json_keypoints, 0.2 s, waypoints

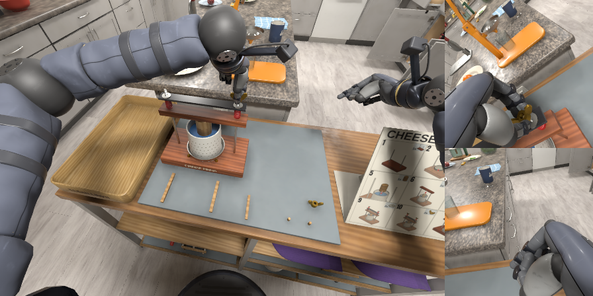R 598 -321 269, 36 59 -72, 85 -52 0, 0, tips 21 44 80, 17 47 124, 6 43 75, -10 40 66, -22 39 60. L 554 -23 294, 6 -3 -100, -98 17 -6, 10, tips 16 -33 124, 24 -59 125, 6 -58 125, -10 -43 56, -22 -42 51. Base. Head 2 51. Camera 127 3 598, 63 2 -77, 4 -100 0
{"right": {"points": [554.6, -392.3, 355.0, 589.5, -315.8, 268.8, 606.6, -326.2, 268.7], "thumb": [21.2, 43.7, 80.4], "index": [17.4, 46.7, 124.2], "middle": [5.7, 43.1, 74.9], "ring": [-10.2, 40.0, 66.1], "little": [-22.4, 38.8, 59.8]}, "left": {"points": [547.8, -19.9, 414.0, 539.6, -20.4, 293.3, 569.3, -25.5, 295.1], "thumb": [15.7, -33.4, 124.1], "index": [24.1, -59.4, 125.2], "middle": [6.2, -57.7, 125.0], "ring": [-10.0, -43.1, 55.7], "little": [-21.9, -42.1, 50.8]}, "base": [0.0, 0.0, 0.000], "head": [0.038, 0.884]}

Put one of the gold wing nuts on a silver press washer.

{"right": {"points": [554.4, -392.3, 355.2, 589.3, -315.8, 269.0, 606.4, -326.2, 268.9], "thumb": [21.2, 43.8, 80.0], "index": [17.0, 48.1, 124.7], "middle": [5.7, 43.1, 74.8], "ring": [-10.2, 40.0, 66.0], "little": [-22.3, 38.8, 59.7]}, "left": {"points": [547.0, -20.1, 409.8, 543.8, -21.5, 289.4, 563.5, -24.9, 290.6], "thumb": [16.5, -48.7, 118.9], "index": [22.1, -50.4, 122.2], "middle": [6.3, -51.7, 123.0], "ring": [-10.1, -43.4, 55.6], "little": [-21.2, -41.3, 51.4]}, "head": [0.039, 0.883]}
